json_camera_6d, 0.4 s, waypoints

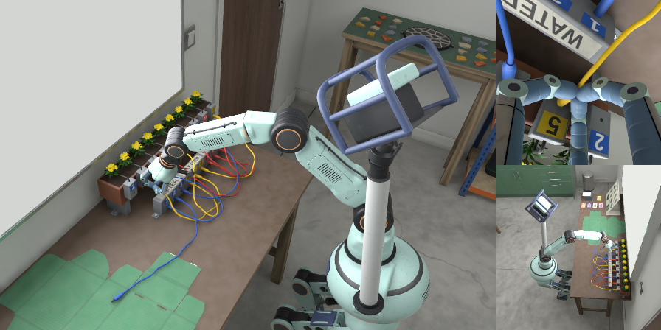R -321 74 1578, -43 56 71, -40 58 -71, 0, tips 0 -10 133, 3 4 133, -6 5 133. Base. Camera 1228, 8 -75 -65
{"arm": {"position": [-0.321, 0.074, 1.578], "rotation": [0.810, 0.586, 0.030, -0.396, 0.585, -0.708], "gripper": 0.000, "thumb": [0.000, -0.010, 0.133], "index": [0.003, 0.004, 0.133], "middle": [-0.006, 0.005, 0.133]}, "base": [0.000, 0.000, 0.000]}

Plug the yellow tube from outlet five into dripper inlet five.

{"arm": {"position": [-0.323, 0.072, 1.578], "rotation": [0.806, 0.590, 0.038, -0.395, 0.585, -0.709], "gripper": 0.028, "thumb": [0.000, 0.013, 0.112], "index": [-0.025, -0.015, 0.096], "middle": [0.019, -0.010, 0.100]}, "base": [0.000, 0.000, 0.000]}
